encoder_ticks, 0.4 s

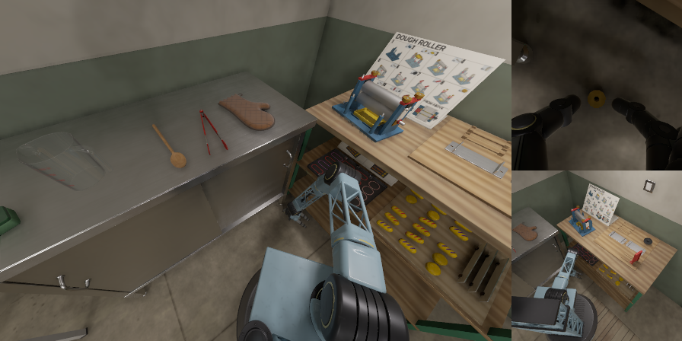R joints 3 98 17 85 45 -26 52, 649 108 42, 24 -6 -97, -24 -97 0, 44, tips 0 -35 176, 30 124 157, 0 32 178, -30 125 156. Torso joints 223. Base. Head 17 52. Camera 24 243 1369, 59 17 -79, 29 -96 1
2083,3161,2246,3016,2561,1753,2634,44,0,-35,176,30,124,157,0,32,178,-30,125,156,223,0,0,2048,2237,2635

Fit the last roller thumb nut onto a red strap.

2081,3175,2244,2998,2563,1759,2632,45,0,-36,176,30,124,157,0,34,178,-30,125,156,223,0,0,2048,2235,2635
